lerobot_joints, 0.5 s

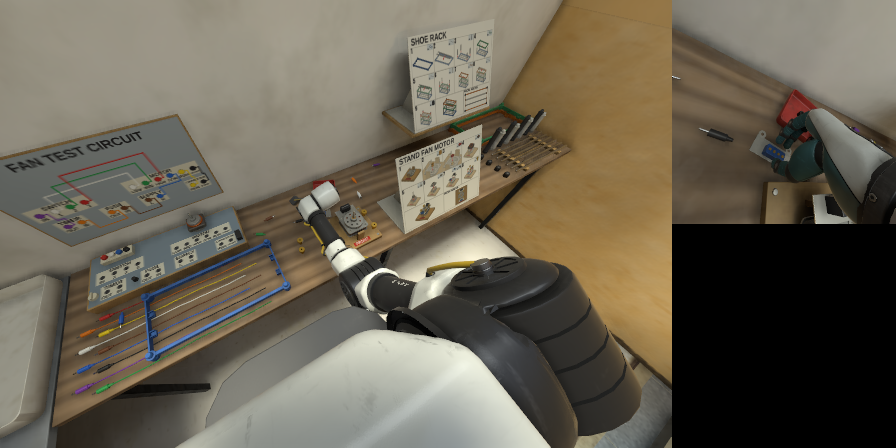R joints 25 0 61 -16 -53 26, 583 -260 839, 0 0 -100, 94 -35 0, 22, tips 15 28 125, 24 65 126, 6 65 125, -10 40 66, -21 39 59. Torso joints 459. Base. Head -29 55. Camera 54 -37 1553, 50 -28 -82, -49 -87 0
{"j1.pos": 25.2, "j2.pos": -0.4, "j3.pos": 61.4, "j4.pos": -15.8, "j5.pos": -52.5, "j6.pos": 26.0, "grip.pos": 23, "thumb_x.pos": 15.2, "thumb_y.pos": 27.9, "thumb_z.pos": 124.7, "index_x.pos": 23.6, "index_y.pos": 65.0, "index_z.pos": 125.8, "middle_x.pos": 6.3, "middle_y.pos": 65.3, "middle_z.pos": 125.3, "ring_x.pos": -9.5, "ring_y.pos": 40.2, "ring_z.pos": 66.3, "little_x.pos": -21.4, "little_y.pos": 38.8, "little_z.pos": 59.3, "t1.pos": 458.6, "forward.pos": 0.0, "left.pos": 0.0, "turn_left.pos": 0.0, "pan.pos": -29.1, "tilt.pos": 54.9}

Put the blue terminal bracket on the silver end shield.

{"j1.pos": 25.8, "j2.pos": -0.4, "j3.pos": 56.9, "j4.pos": -16.7, "j5.pos": -48.8, "j6.pos": 27.4, "grip.pos": 23, "thumb_x.pos": 15.4, "thumb_y.pos": 27.9, "thumb_z.pos": 124.7, "index_x.pos": 23.3, "index_y.pos": 64.5, "index_z.pos": 125.0, "middle_x.pos": 6.3, "middle_y.pos": 65.6, "middle_z.pos": 125.5, "ring_x.pos": -9.5, "ring_y.pos": 40.2, "ring_z.pos": 66.4, "little_x.pos": -21.3, "little_y.pos": 38.8, "little_z.pos": 59.2, "t1.pos": 458.6, "forward.pos": 0.0, "left.pos": 0.0, "turn_left.pos": 0.0, "pan.pos": -29.1, "tilt.pos": 54.9}
